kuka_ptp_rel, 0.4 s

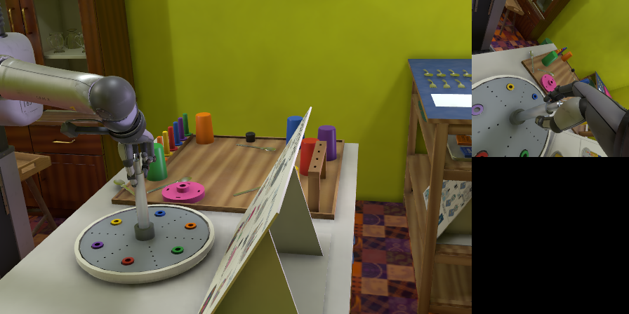R joints 111 47 50 49 -27 -90 -103, 538 -304 953, 0 0 -100, -9 100 0, 28, tips 12 19 105, 20 60 106, 5 60 105, -8 34 55. Torso joints 725. Base. Camera 944 -1129 1336, -23 90 -37, 97 23 -4

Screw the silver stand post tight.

PTP_REL {A1 -0.78, A2 -1.43, A3 -0.20, A4 -2.28, A5 0.32, A6 -2.23, A7 -2.51}
GRIP(27.9)
